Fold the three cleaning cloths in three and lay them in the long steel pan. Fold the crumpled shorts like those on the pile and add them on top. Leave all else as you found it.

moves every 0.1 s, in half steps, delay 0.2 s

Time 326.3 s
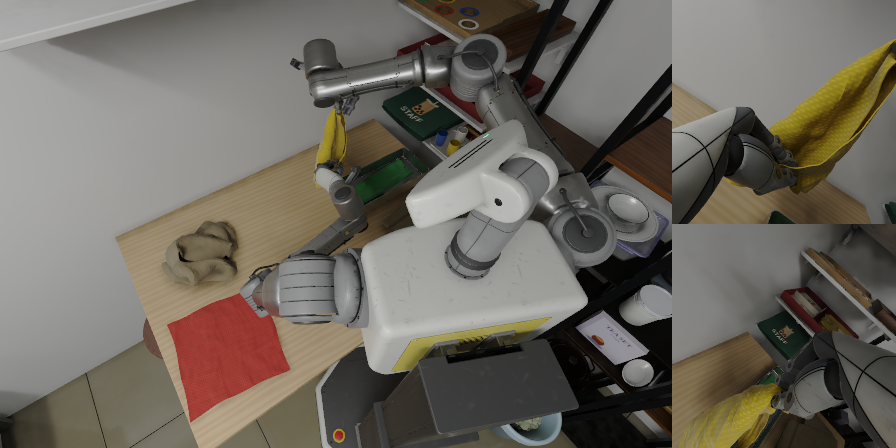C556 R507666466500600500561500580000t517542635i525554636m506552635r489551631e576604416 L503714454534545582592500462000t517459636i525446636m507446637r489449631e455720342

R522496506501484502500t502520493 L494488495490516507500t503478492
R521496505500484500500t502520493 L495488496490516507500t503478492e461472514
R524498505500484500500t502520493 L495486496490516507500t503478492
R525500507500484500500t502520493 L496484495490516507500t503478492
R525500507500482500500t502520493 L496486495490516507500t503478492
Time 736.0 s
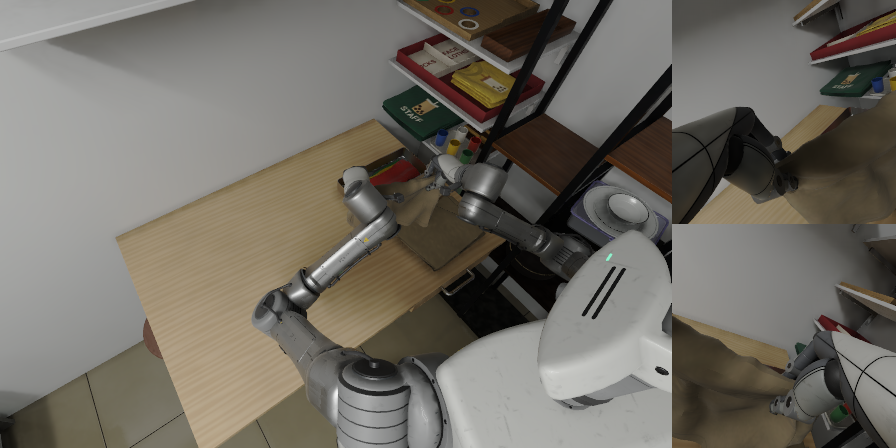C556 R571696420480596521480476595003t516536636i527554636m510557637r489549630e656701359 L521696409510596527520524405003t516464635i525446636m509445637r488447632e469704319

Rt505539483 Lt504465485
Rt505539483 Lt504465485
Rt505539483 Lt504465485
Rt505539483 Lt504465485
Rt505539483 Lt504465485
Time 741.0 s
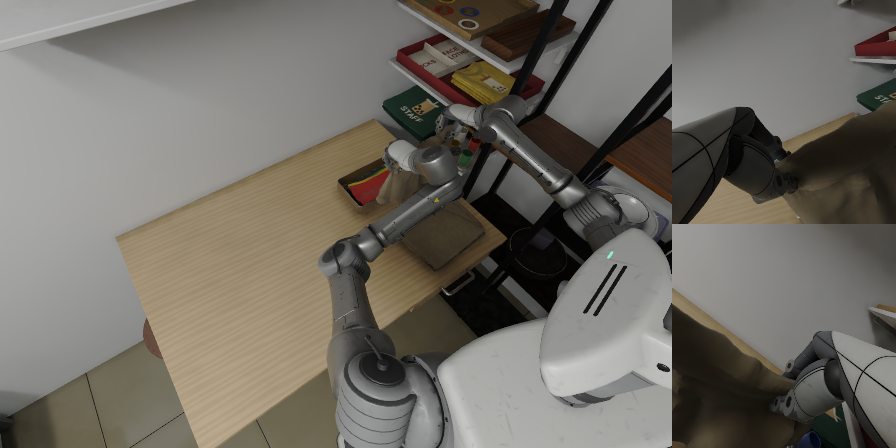C556 R589695471481597517437475574003t516536636i527554636m510557637r489549630e663675374 L550695437500595533563525426003t516464635i525446636m509445637r488447632e507691346

Rt505539483 Lt504465485
Rt505539483 Lt504465485
Rt505539483 Lt504465485
R498496497t505539483 Lt504465485
Rt505539483 Lt504465485
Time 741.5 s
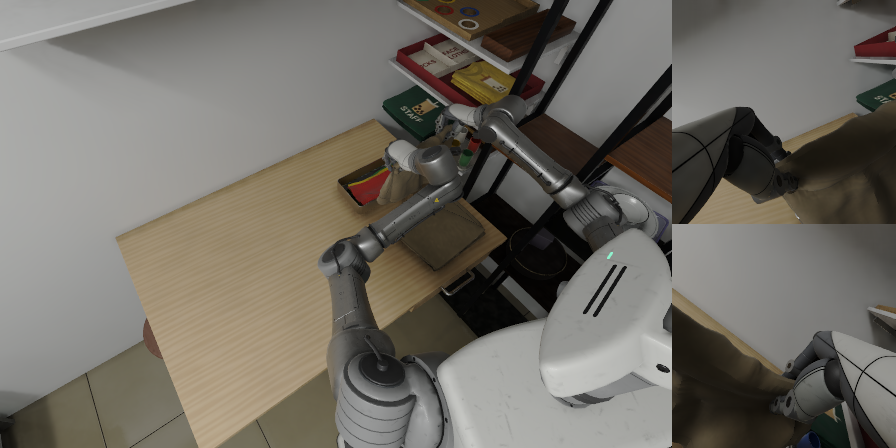C556 R589695471481597517437475574003t516536636i527554636m510557637r489549630e663675374 L550695437500595533563525426003t516464635i525446636m509445637r488447632e507691346

Rt505539483 Lt504465485
Rt505539483 Lt504465485
Rt505539483 Lt504465485
Rt505539483 Lt504465485
R499498496t505539483 L499498496t504465485
R500504493t505539483 L501504492t504465485
R503510490503498500500t505539483 L504510489t504465485
R505516486t505539483 L506516488503500500500t504465485
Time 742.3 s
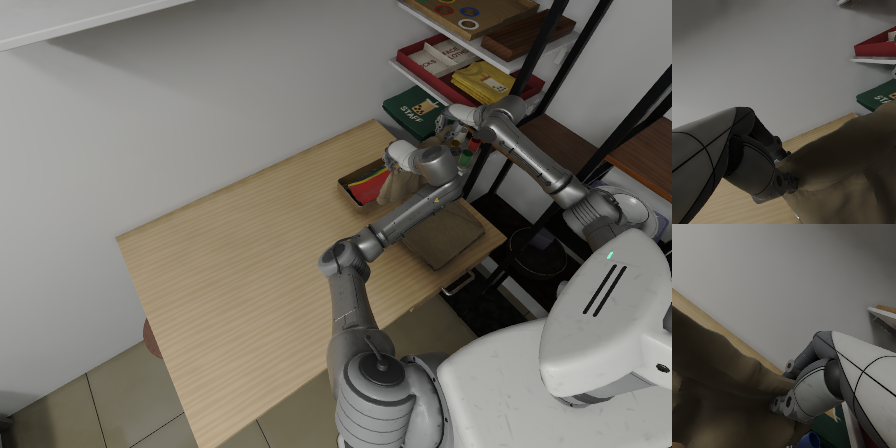C556 R589695470481597517437475574003t516536636i527554636m510557637r489549630e663675374 L550696437500595533563525426003t516464635i525446636m509445637r488447632e507691346

R508520484504500502500t505539483 L508520484506500501500t504465485
R511524482504500502500t505539483 L509524481507500502500t504465485
R511526482507500502500t505539483 L510526480505500504500t504465485e499516488
R510528480507500502500t505539483 L511526482505500504500t504465485e498512491
R511528482508500504500t505539483 L510526483508500504500t504465485
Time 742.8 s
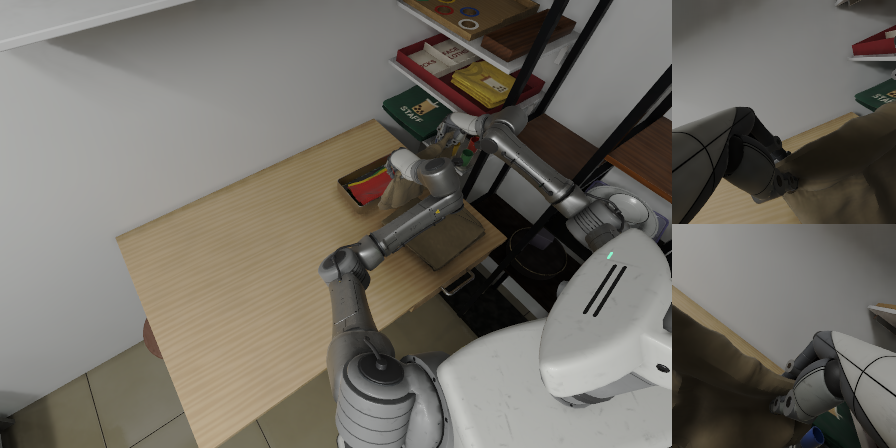C556 R591701468480596520437472573003t516536636i527554636m510557637r489549630e666680370 L552701434499593536562529427003t516464635i525446636m509445637r488447632e508695343

R511526482508500504500t505539483 L510528480510500503500t504465485
R511526482509500506500t505539483 L512528479508500504500t504465485
R512526479509500506500t505539483 L513526481508500504500t504465485
R513528481508500504500t505539483 L511526482508500504500t504465485
R513528481508500504500t505539483 L513526481508502504500t504465485
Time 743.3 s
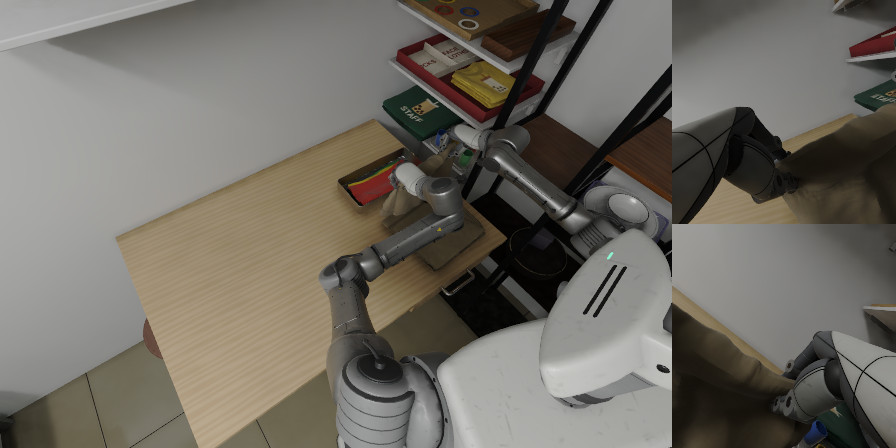C556 R594709464476593526439464571003t516536636i527554636m510557637r489549630e671688363 L556709430495591542561536430003t516464635i525446636m509445637r488447632e508700339

R512526479508500504500t505539483 L512526479508502504500t504465485
R512524479508502504500t505539483 L512526479508502504500t504465485
R513524478508502504500t505539483 L512524479508500504500t504465485
R515526479508500504500t505539483 L513526478508500504500t504465485e503510490
R515526479508500504500t505539483 L515524477508500504500t504465485
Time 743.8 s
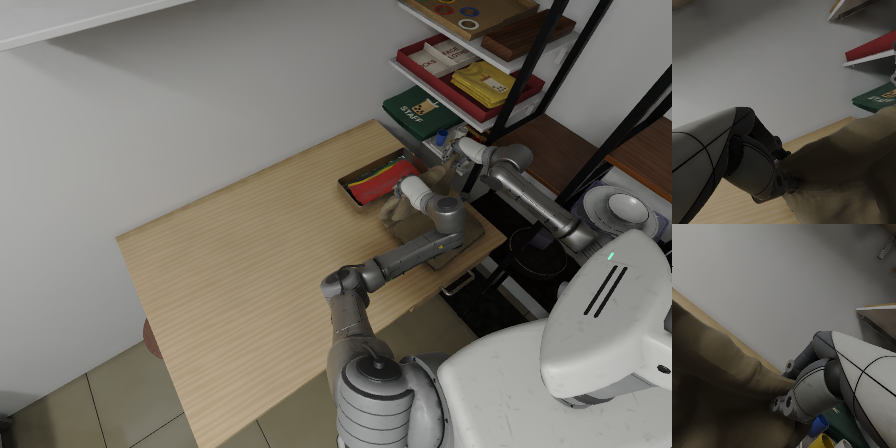C556 R598716459473590533441457569003t516537636i527554636m510557637r489549630e675695355 L559716426492587548559543432003t516464635i525446636m509445637r488447632e508705335

R515524479508500504500t505539483 L513524478507502502500t504465485
R513522478508500504500t505539483 L513524478507502502500t504465485
R516522478507500502500t505539483 L513524478505500504500t504465485
R515524477505500504500t505539483 L516522478505500504500t504465485
R516524478505500504500t505539483 L516522478507502502500t504465485
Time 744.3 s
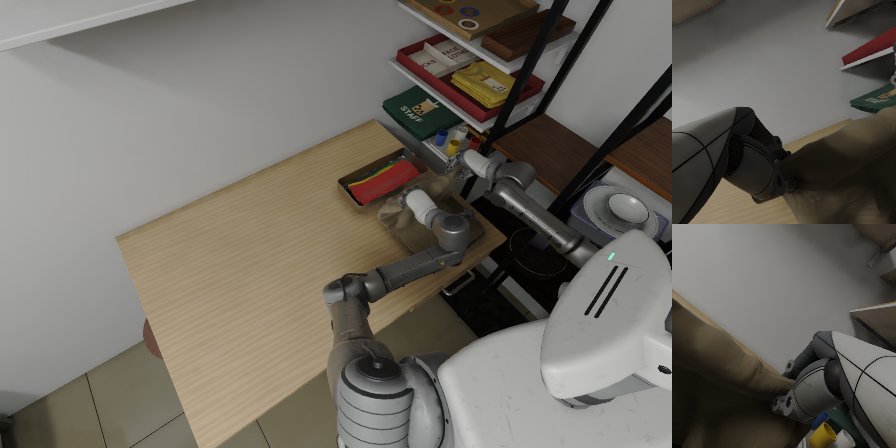C556 R602723455469587539443450565003t516537636i527554636m510557637r489549630e678702346 L563723421489584554557549434003t516464635i525446636m509445637r488447632e509708331

R516522478505502504500t505539483 L515522477507502502500t504465485
R515522477507502502500t505539483 L515522477505500504500t504465485
R515522477508500504500t505539483 L515522477505500504500t504465485
R515522477506500505500t505539483 L515522477508502504500t504465485
R516522478505500504500t505539483 L515522477507502502500t504465485e508506494
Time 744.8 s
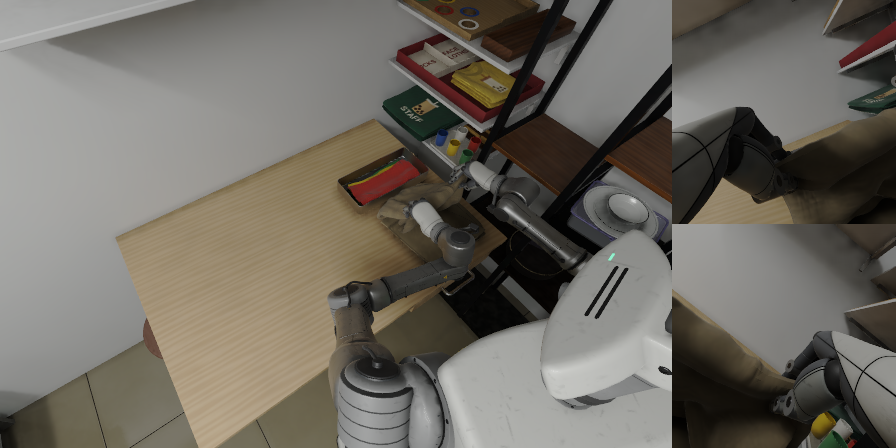C556 R606729450467584543445446563003t516537636i527554636m510557637r489549630e681707338 L568729416487580558555555437003t516464635i525446636m510445637r488447632e512712328

R515522477505500504500t505539483 L517520475505502504500t504465485
R515522477507500502500t505539483 L515520477505500504500t504465485
R515522477507500502500t505539483 L515522477505500504500t504465485
R516520478506500505500t505539483 L515522477507502502500t504465485
R516522478506500505500t505539483 L515522477507502502500t504465485
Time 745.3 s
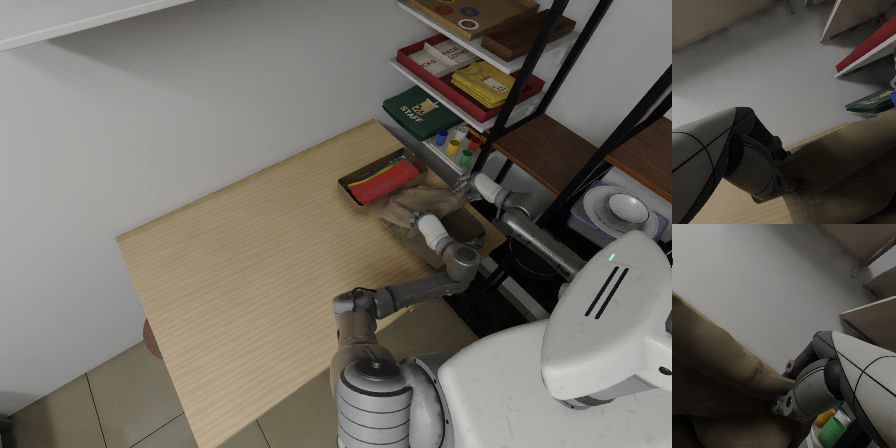C556 R610736444464580547447441561003t516537636i527554636m510557638r489549630e684710330 L572735411484577562553560440003t516464635i525446636m510445637r488447632e514714325

R518522477505502504500t505539483 L516522478507502502500t504465485
R518522477505502504500t505539483 L518520477507502502500t504465485
R517522475506500505500t505538483 L517520475507502502500t504465485
R515520477508500504500t505538483 L515522474505500504500t504465485e515504497
R516522478507500502500t505538483 L517520475505500504500t504465485e512496506
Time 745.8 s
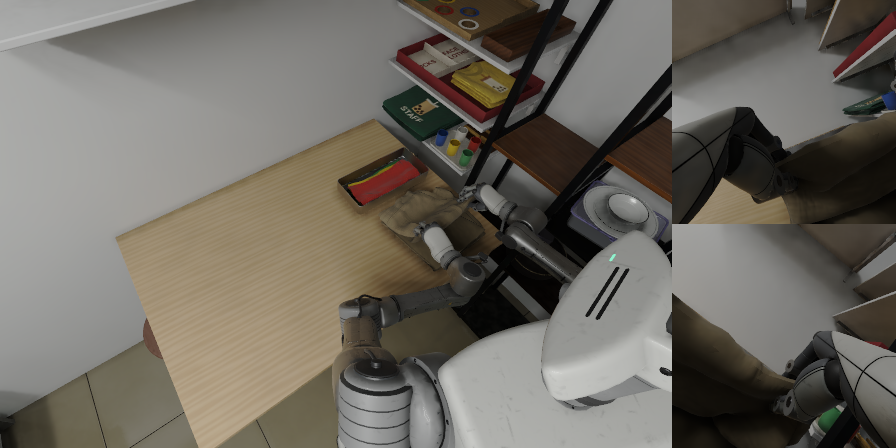C556 R615742439461576552450435558003t516537636i527554636m510557638r489549630e687712322 L577741406483572567550565443003t516464635i525446636m510445637r488447632e518717321

R516520478505500504500t505538483 L518520477507502502500t504465485e511490512
R518522477505500504500t505538483 L516520478507502502500t504465485e514488512
R517522475506500505500t505538483 L515522477505502504500t504465485e517490510
R515520477506500505500t505538483 L515520477505500504500t504465485e520498500
R515520479505500504500t505538483 L513520478505500504500t504465485
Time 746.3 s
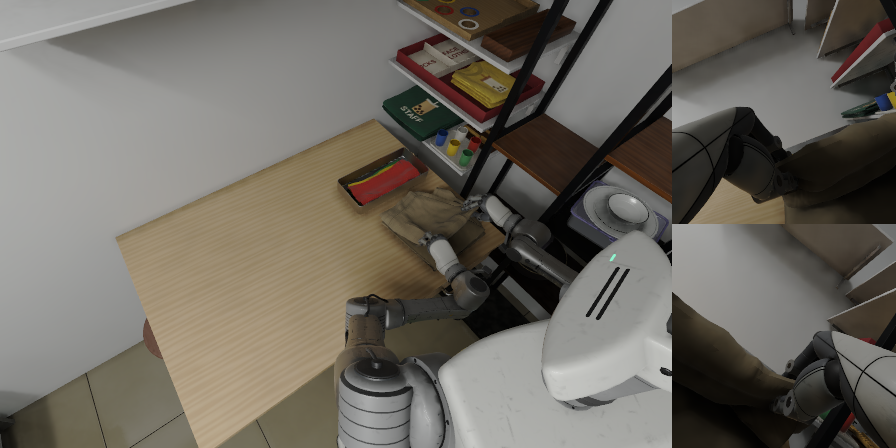C556 R620747434458572555453431554003t516537636i527554636m510557638r489549630e690712316 L581747401481568571547570446003t516464635i525446636m510445637r488447632e521716322

R514518482505500504500t505538483 L513518481504500505500t504465485
R511514484t505538483 L511514484502500503500t504465485
R506508488504500502500t505538483 L508508487502500503500t504465485
R502502493t505538483 Lt504465485
Rt505538483 L499500496500502500500t504465485
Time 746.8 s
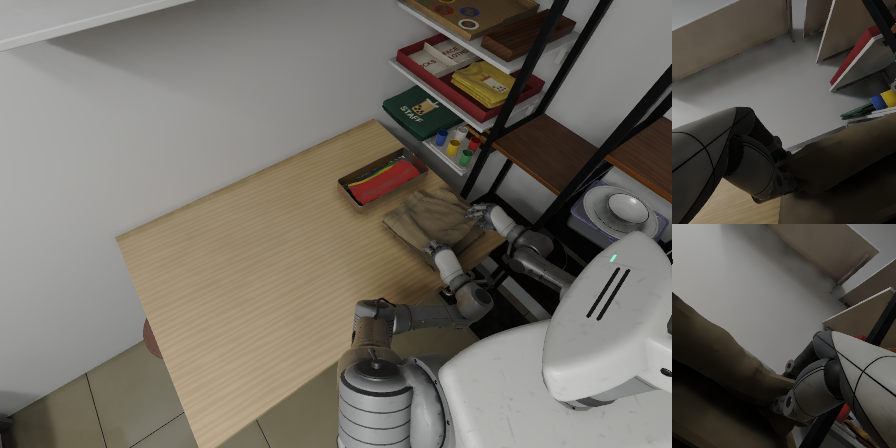C556 R623752429456568558455427551003t516537636i527554636m510557638r489550630e693711313 L585752396479564573545573449003t516464635i525446636m510445637r488447632e526717320

Rt505538483 Lt504465485
Rt505538483 Lt504465485
Rt505538483 Lt504465485
Rt505538483 Lt504465485
Rt505538483 Lt504465485
Rt505538483 Lt504465485
Rt505538483 Lt504465485
Rt505538483 Lt504465485
Rt505538483 Lt504465485
Rt505538483 Lt504465485
Rt505538483 Lt504465485
Rt505538483 Lt504465485
Rt505538483 Lt504465485
Rt505538483 Lt504465485
Rt505538483 Lt504465485
Rt505538483 Lt504465485
Rt505538483 Lt504465485
Rt505538483 Lt504465485
Rt505538483 Lt504465485
Rt505538483 Lt504465485
Rt505538483 Lt504465485
Rt505538483 Lt504465485
Rt505538483 Lt504465485
Rt505538483 Lt504465485
Rt505538483 Lt504465485
Rt505538483 Lt504465485
R500500497t505538483 L499500496t504465485
R499502496501502502500t505538483 L499502496503500500500t504465485
R501504494t505538483 L499504496503502500500t504465485
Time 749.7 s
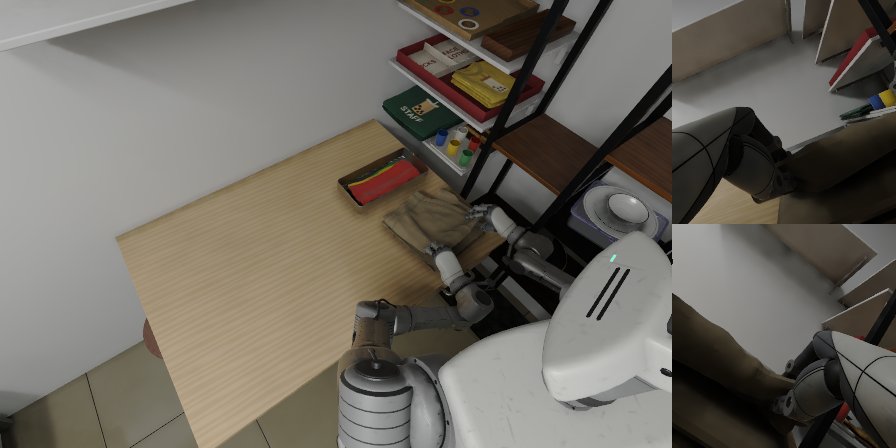C556 R623753429455568559455426551003t516537636i527554636m510557638r489550630e693711312 L585753396479564574544574449003t516464635i525446636m510445637r488447632e527717320

R502506493503502500500t505538483 L498504494503504500500t504465485
R502508493504502502500t505538483 L498506494504504502500t504465485
R502508493504502502500t505538483 L501508494504502502500t504465485
R502508493504502502500t505538483 L501508494504502502500t504465485
R502508493t505538483 L501508494504502499500t504465485
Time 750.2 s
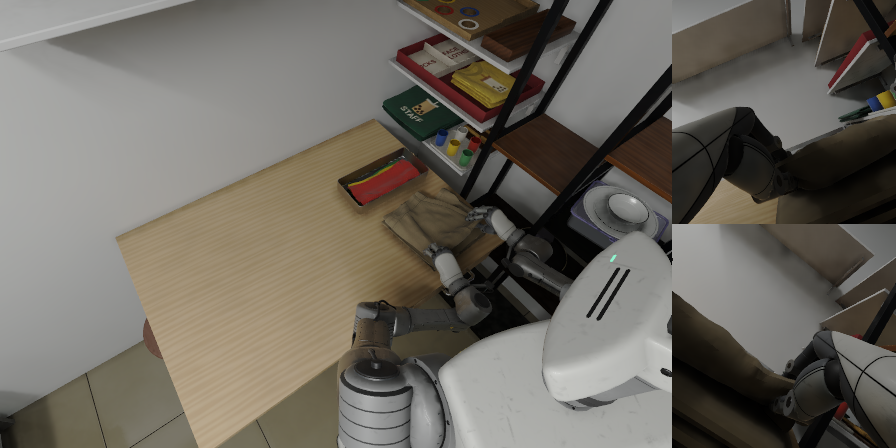C556 R624754428455566560457425550003t516537636i527554636m510557638r489550630e692712311 L585754396479562575543575450003t516464635i525446636m510445637r488447632e527718319

R502506493501502502500t505538483 L499506496503502500500t504465485
R502504496501502502500t505538483 L499502496503502500500t504465485
R500502497t505538483 L499500496t504465485
Rt505538483 Lt504465485
Rt505538483 Lt504465485
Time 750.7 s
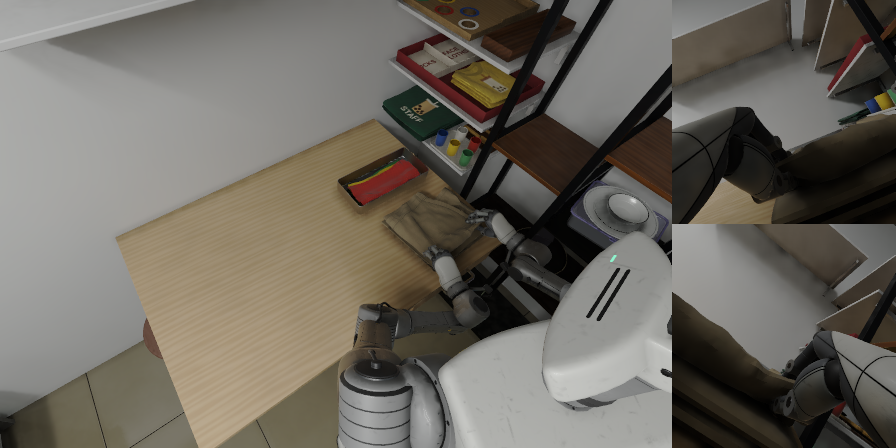C556 R625756427455564562459423550003t516537636i527554636m510557638r489550630e691713310 L585756395480560578541577451003t516464635i525446636m510445637r488447632e528718318

Rt505538483 Lt504465485
Rt505538483 Lt504465485
Rt505536485i494482492m496486493r500499499 Lt504468486i495518491m496512493r500500499
R499496498t502520492i498499499m497497496r500509501 L499496498t502482493i498505497m497501496r500491500
R499494498t499497498i501516501m498514499r500523501 L497494500t499503498i500487500m499485498r500482501
R499494498t498486499i500521499m498519498r500526501 Lt498515500i500480500m499480498r500473501
R497494500t497482499i499520498m498515498r500518500 L496494498t497518501i499478499m499482499r500482499
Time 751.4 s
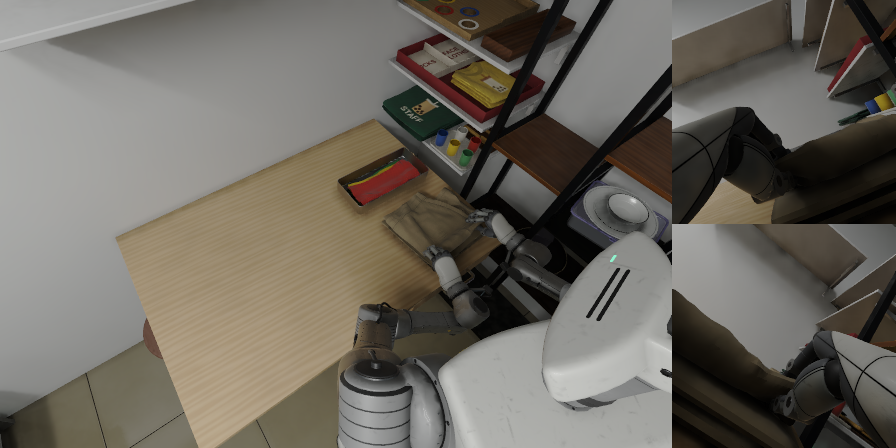C556 R625757427455564562459423550004t516538635i525558637m509559637r489555631e691714310 L586756395480560578541577451004t517462634i525443636m507442637r488442632e528718318

R496492498t498485500m498511499r500509500 Lt498515501m499488500
R496492498t499494500i499504500m499505500 L499494498t499504500i500495499m500496500
R499494498m500502500 L499494498
R499494498i500499500 L499494498t500499500
R499494498 L497496500t500499500
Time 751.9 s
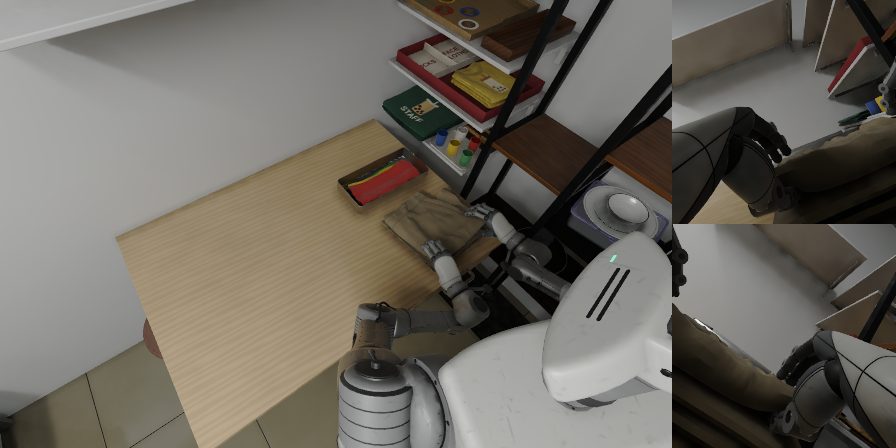C556 R625756428455564562459423550042t514522634i525580635m506579635r489579632e691714310 L585755395480560578541577451042t514479634i525420635m506421635r488421631e527718319

R497494500 L497494500
R497494500t500501500
R496494498t500502500 L497494500
R498494497
L499494498
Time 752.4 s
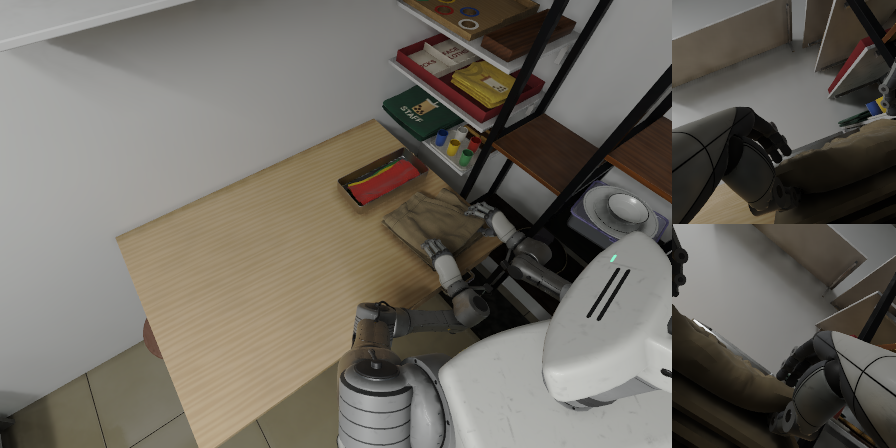C556 R624755428455564562459423549041t514521634i525579635m506579635r489579632e691714310 L585755395480560578541577451041t514478634i525421635m507421635r488421631e527718319

R499496498 L498496497
hold
hold
hold
R501496494 L501498494
R504498492 L503498490
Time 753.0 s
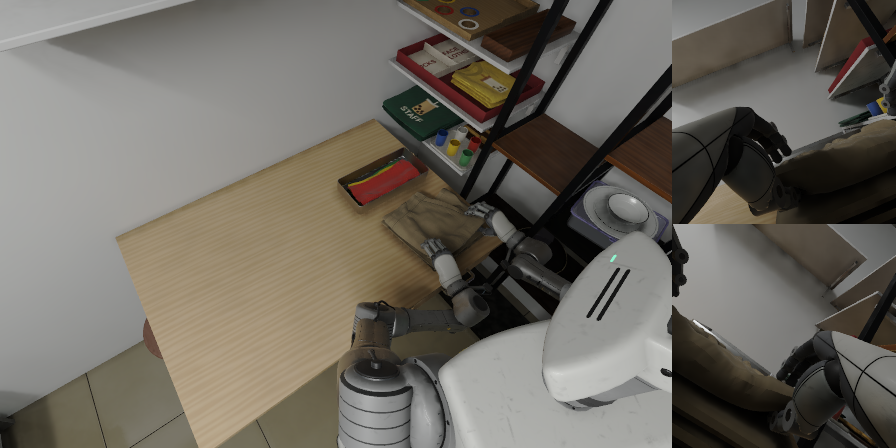C556 R624754428455564562459423550040t514523634i525579635m506579635r489579632e691714310 L585754396480560578541577451041t514478634i525421635m507421635r488421631e526718319

R506498488 L502500486
R507498485 L503500483
R508498484 L504500482498502501500
R510498483 L505498479
R510498483 L502498479500502500500
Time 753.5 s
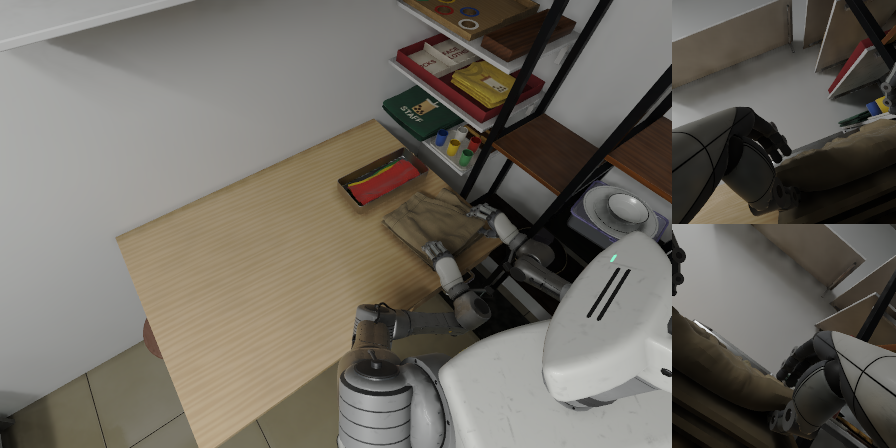C556 R626754426455564562459423549040t514523634i525579635m506579635r489579632e692713308 L586754393480560578541577451041t514478634i525421635m507421635r488421631e526719318

R510496483 L502498479
R511496484 L502498479500504497500e495510486
R511498484 L499498478500504497500e490512483
R510498483 L499498478500504497500
R508498484 L499498478500504497500
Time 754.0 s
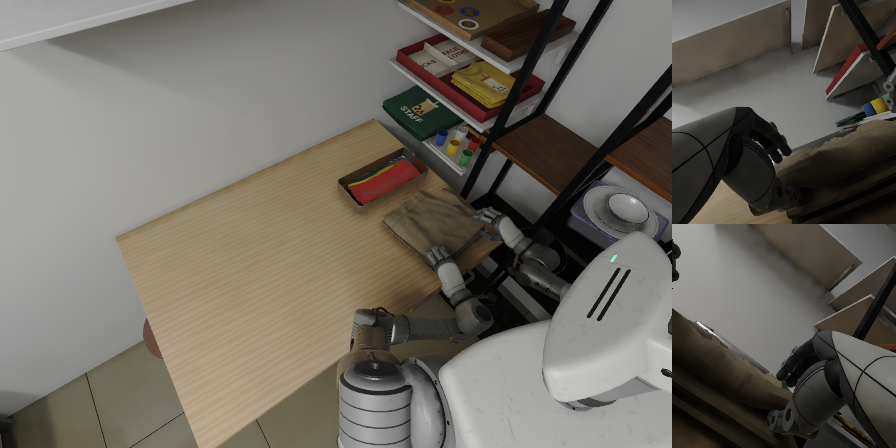C556 R629754422455564562459423550040t514523634i525579635m506579635r489579632e695712304 L587754388483560578540577450041t514478634i525421635m507421635r488421631e525720316

R509498486 L497498480500506497500
R509498486 L496498481499506498500e487510485
R508496484 L496498481499504498500e487514479
R508494484 L496496478499504498500e489512481
R507492485 L496494478500504497500e486508488
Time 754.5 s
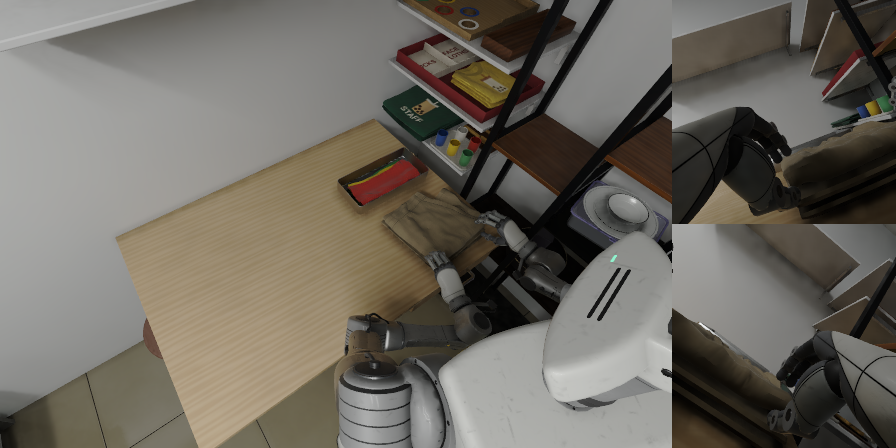C556 R632754419455564562459423550040t514523634i525579635m506579635r489579632e697710301 L587754383487561578539575447041t514478634i525421635m507421635r488421631e521723313

R507492485498500501500 L496492481500504497500e486504491
R505492486 L494492482499504498500e486506491
R503492488497502500500 L493492483e487508485
R502492489 L495494486499502498500e490510483
R503494490 L497494490499502498500e494508485
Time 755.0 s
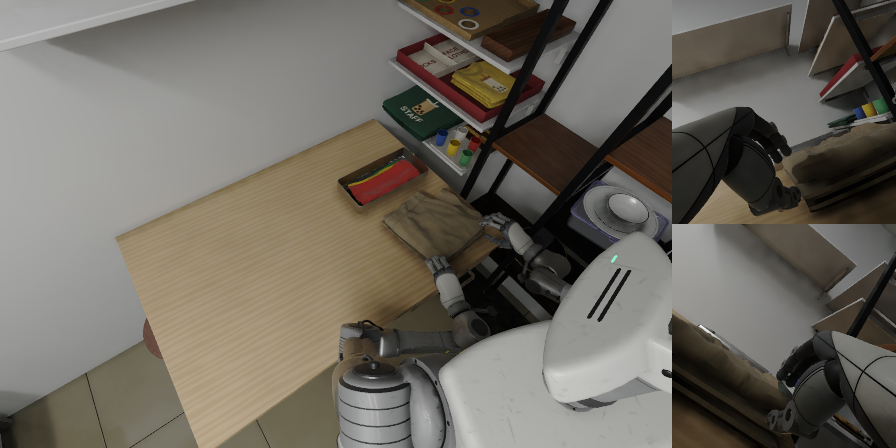C556 R634753415455564562460423550040t514523634i525579635m506579635r489579632e700709298 L586753378491562578539574445041t514478634i525421635m507421635r488421631e517725309

L497496492500502500500e497504490
hold
hold
hold
hold
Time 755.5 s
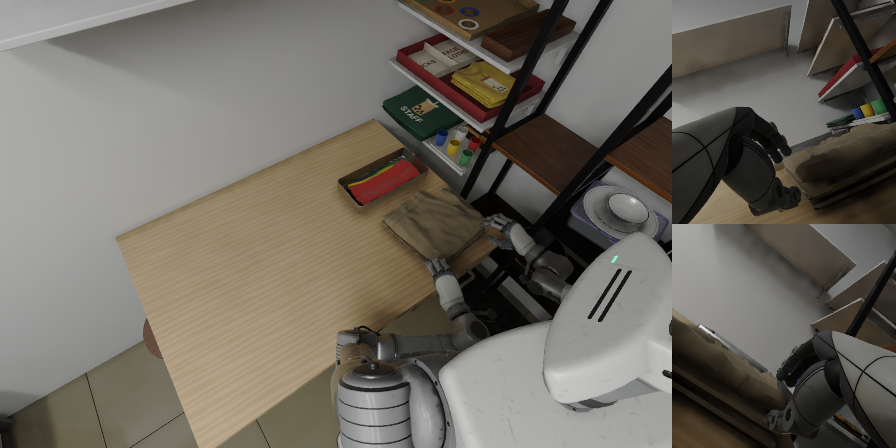C556 R635752414456565562460424551040t514523634i525579635m506579635r489579632e700709296 L586752377492563578538574444041t514478634i525421635m507421635r488421631e515726306

hold
R498486494496500498500 L494488495498500497500
R498472491493500498500 L488476491494502495500
R496458488491500494500 L482462489488504494500
R494450485487500492500 L479454485485506493500
R492442486484500492500 L475448486484506492500e459496505
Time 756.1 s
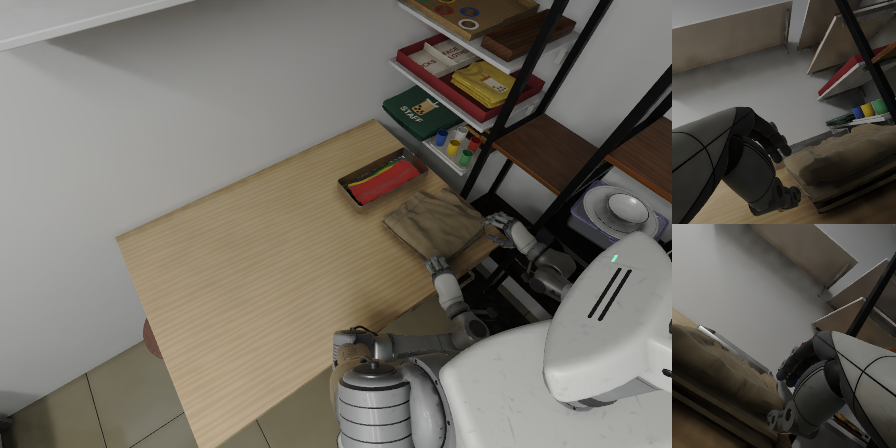C556 R634749413457568559459426554040t514523634i525579635m506579635r489579632e700709295 L584750376494565576539571442041t514478634i525421635m507421635r488421631e513727305

R489440486482500493500 L474446485484506492500e462494506
R486438488482502493500 L475444486482506493500e465494506
R484438489484504492500 L474444489481506491500e469492505
R480442490484504492500 L471444491481506491500
R477442492482504493500 L471446494481506494500
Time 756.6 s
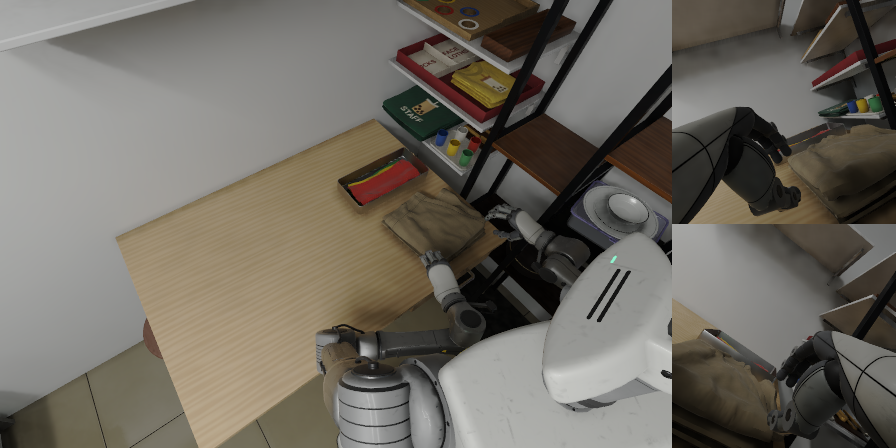C556 R632735410462579549455438564040t514523634i525579635m506579635r489579632e701709291 L579737372503577564540558429041t514478634i525421635m507421635r488421631e503726306

R474444495481504491500 L467448499479506495500
R472444496481504491500 L468448504479508495500e477486517
R467444499482504493500 L465448506479508495500e475484521
R463444500482504493500 L463450510479508495500e479482523
R460446502481506491500 L461450514479508495500e481482524
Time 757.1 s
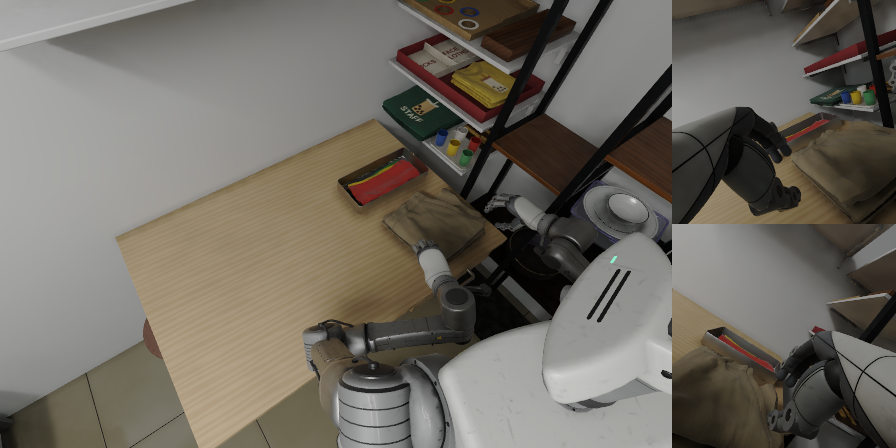C556 R627721408470588537454453575040t514523634i525579635m506579635r489579632e699710297 L571724372512587548538541417041t514478634i525421635m507421635r488421631e496723308

R456448505481506491500 L459450515478506497500e483478527
R455452506482506493500 L460454517478506497500
R458456506484506495500 L464458519480506497500
R466466505486506495500 L469466515484506499500
R474474502489504496500 L477474512490506500500
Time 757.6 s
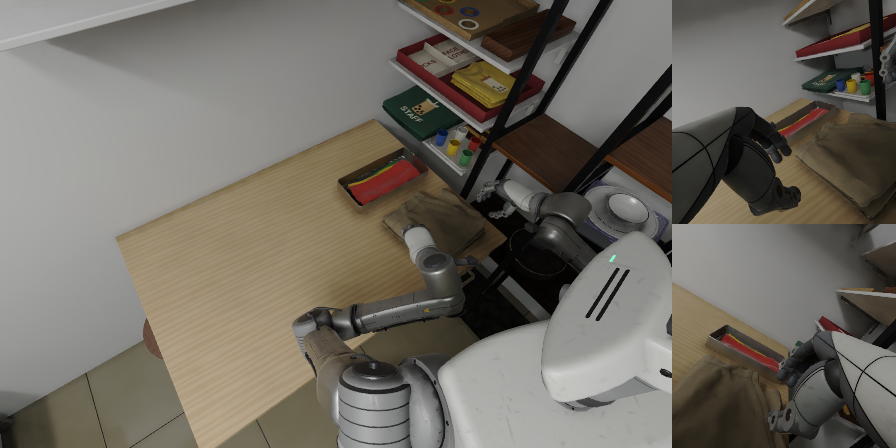C556 R616709409477595523456469584040t514523634i525579635m506579635r489579632e695708317 L562712375518594529533521408041t514478634i525421635m507421635r488421631e491718314

R484484499 L486484505
hold
L499498496500500500500
hold
hold
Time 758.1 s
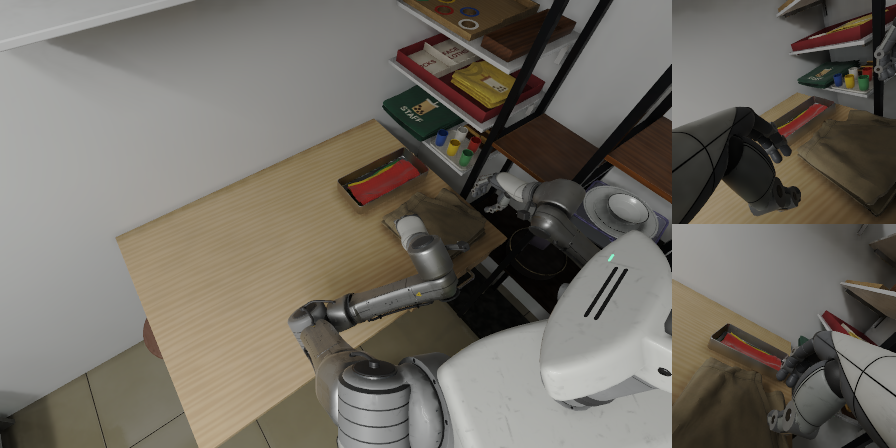C556 R612705410480596518457475587040t514523634i525579635m506579635r489579632e692705328 L558708378519596522530515406041t514478634i525421635m507421635r488421631e489715317

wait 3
R497498500 L496500498
hold
hold
R498498497
hold
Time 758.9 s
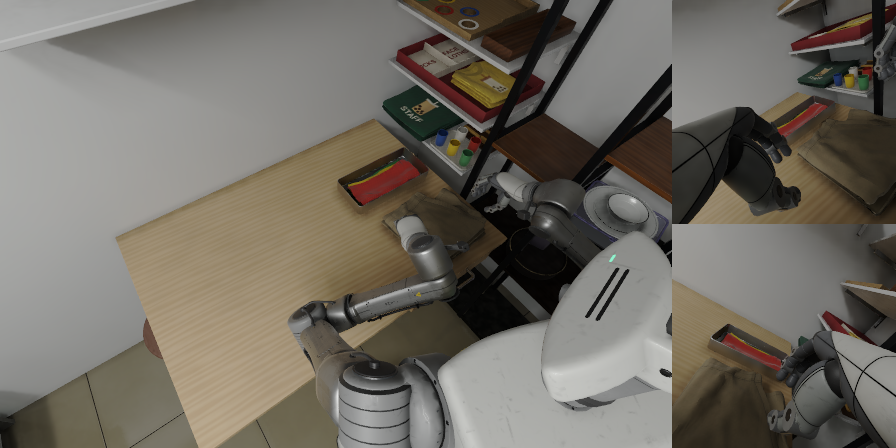C556 R612705410480596518457475587040t514523634i525579635m506579635r489579632e691705328 L558708378520596522530515406041t514478634i525421635m507421635r488421631e489715317

hold
hold
hold
hold
hold
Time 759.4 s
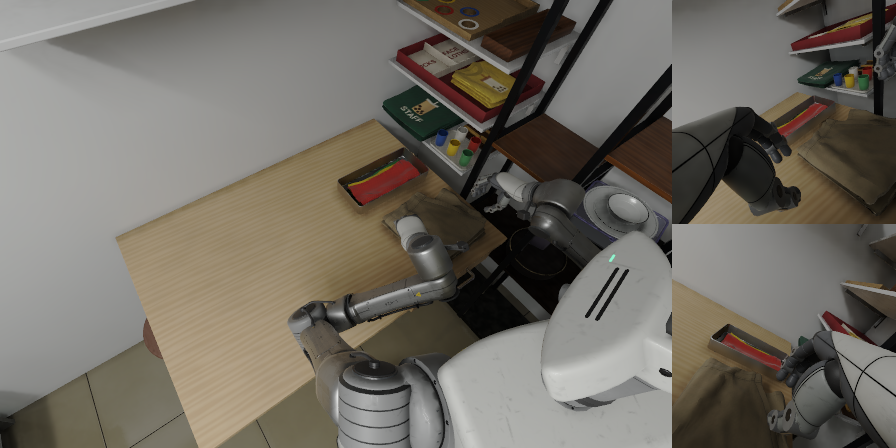C556 R612705410480596518457475587040t514523634i525579635m506579635r489579632e691705328 L558708378520596521530515406041t514478634i525421635m507421635r488421631e489715317

hold
hold
hold
hold
hold
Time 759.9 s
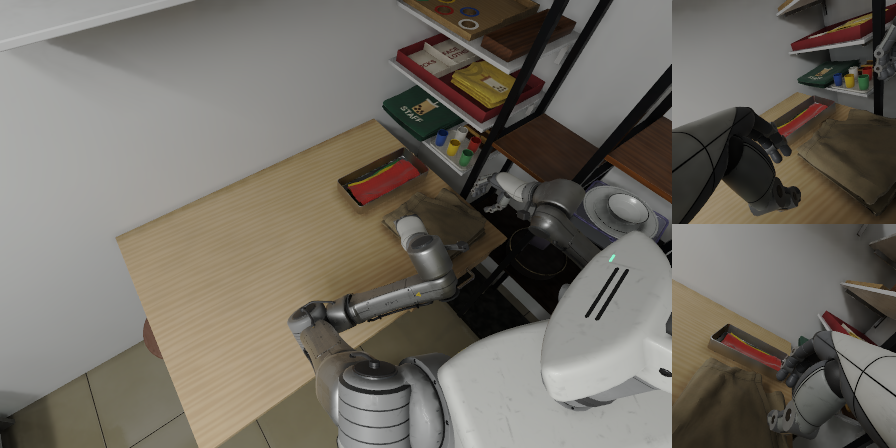C556 R612705410480596518457475587040t514523634i525579635m506579635r489579632e691705328 L558708378520596521530515406041t514478634i525421635m507421635r488421631e489715317

done
